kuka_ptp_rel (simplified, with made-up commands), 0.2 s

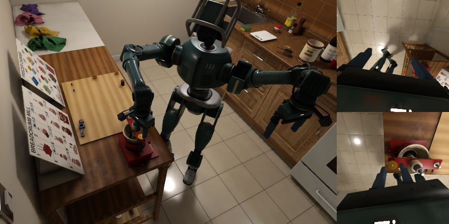R joints 109 10 -104 58 -68 90 65, 567 -59 235, 1 1 -100, -33 -94 -1, 37. L joints 150 49 -130 65 -62 114 -125, 438 432 433, 0 1 -100, 72 -69 0, 110. Torso joints 407. Base. Camera 1095 266 989, -66 -27 -71, -47 88 10

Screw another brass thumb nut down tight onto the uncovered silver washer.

R: PTP_REL {A1 3.46, A2 1.44, A3 1.69, A4 -0.02, A5 1.28, A6 4.07, A7 -2.64}
L: PTP_REL {A1 0.04, A2 -0.07, A3 0.03, A4 0.07, A5 0.04, A6 0.02, A7 0.11}
